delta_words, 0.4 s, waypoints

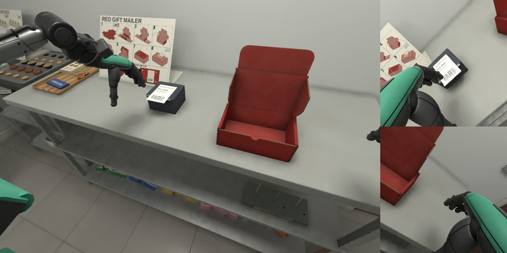R 344 283 190, 6 99 14, 37 -15 92, 96, tips 15 -12 123, 21 106 124, 4 106 125, -13 107 122, -28 103 103. L -198 283 459, 0 100 0, -51 0 -86, 96, tips 15 13 123, 21 -106 124, 4 -106 125, -12 -107 121, -28 -104 102. Base. Head 22 38. Camera 1325, -3 69 73, 100 4 0

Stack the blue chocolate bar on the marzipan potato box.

R left 4 up 1 away 2 tipaway 0t500500500i500499500m500499500r500500500l500501499 L left 4 down 2 away 2 tipaway 0t500500500i500500500m500500500r500500500l500500500 B503573500 E500500
